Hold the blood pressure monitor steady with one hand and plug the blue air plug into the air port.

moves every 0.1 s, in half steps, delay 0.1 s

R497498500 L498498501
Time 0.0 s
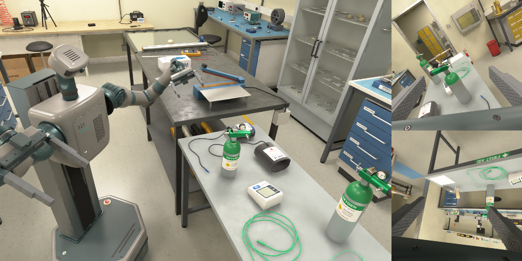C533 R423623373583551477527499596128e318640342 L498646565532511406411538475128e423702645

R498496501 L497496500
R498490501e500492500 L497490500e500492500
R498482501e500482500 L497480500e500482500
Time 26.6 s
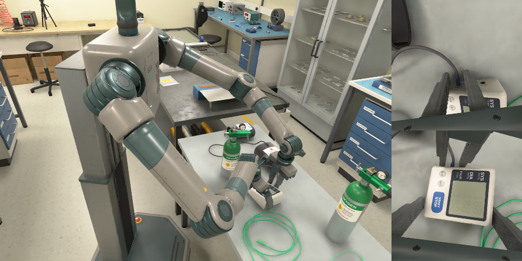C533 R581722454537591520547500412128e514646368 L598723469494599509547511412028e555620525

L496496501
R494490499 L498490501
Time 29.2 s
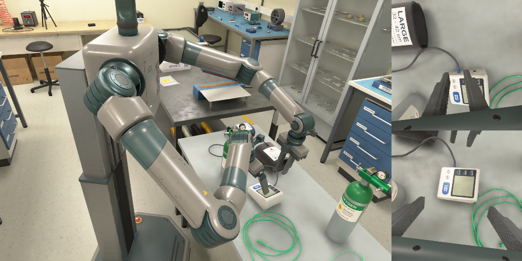C533 R569692448537591520547500412128e514636355 L602695469494599510547511412028e561604531

hold
hold
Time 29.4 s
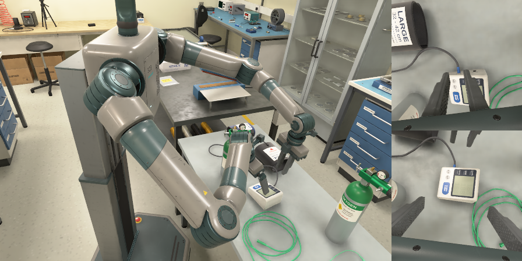C533 R569692448537591520547500412128e514636355 L602695469494599510547511412028e561604531

hold
hold
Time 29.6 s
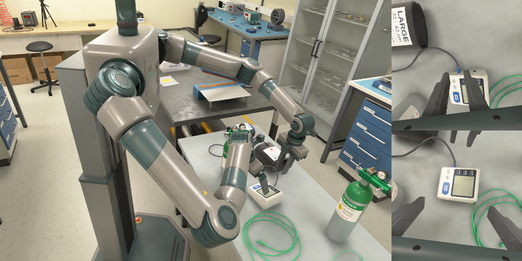C533 R569692448537591520547500412128e514636355 L602695469494599510547511412028e561604531

done
